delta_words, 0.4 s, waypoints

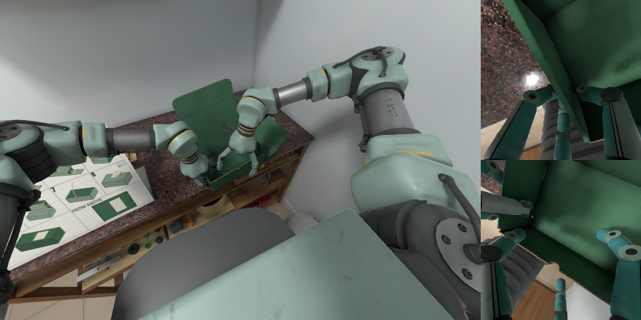R -15 491 370, -22 97 -13, 87 26 42, 121, tips 0 -69 147, 60 34 146, -59 34 146. L -146 540 331, 8 99 7, 80 -11 59, 9, tips 0 25 145, 5 5 142, -4 4 143. Base. Head -24 51. Camera 1397, 0 78 62, 100 0 0

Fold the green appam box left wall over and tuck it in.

R left 32 down 59 near 23 ccw 1t500500500i500500500m500499500 L down 3 tipaway 0 open 20t500475486i469510472m534513467 B500500500
